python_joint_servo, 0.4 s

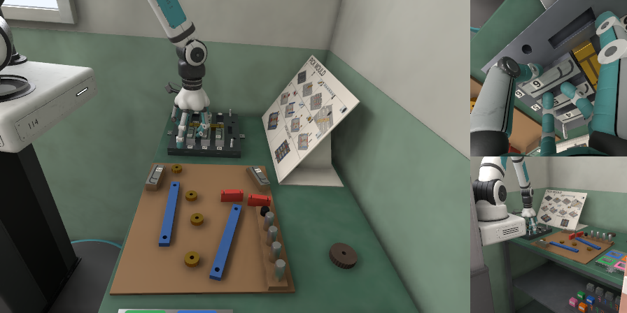R joints -36 31 119 0 30 30, 425 269 51, 0 0 -100, 99 12 0, 36, tips 0 -26 146, 89 -29 145, 16 21 146, -16 21 147, -90 -29 145. Torso joints 707. Base. Camera 601 -517 502, -3 83 -56, 99 9 8
arm.servo_j([-0.635, 0.548, 2.075, -0.005, 0.517, 0.521])
arm.gripper.move(0.036)
arm.move_thumb(0.000, -0.026, 0.146)
arm.move_index(0.089, -0.029, 0.145)
arm.move_middle(0.016, 0.021, 0.146)
arm.move_ring(-0.016, 0.021, 0.147)
arm.move_little(-0.090, -0.029, 0.145)
torso.move(0.707)
base.move(0.000, 0.000, 0.000)

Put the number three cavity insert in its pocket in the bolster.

arm.servo_j([-0.532, 0.387, 2.227, 0.011, 0.530, 0.425])
arm.move_thumb(0.000, -0.027, 0.147)
arm.move_index(0.104, -0.034, 0.136)
arm.move_middle(0.016, 0.022, 0.147)
arm.move_ring(-0.015, 0.021, 0.147)
arm.move_little(-0.107, -0.035, 0.134)
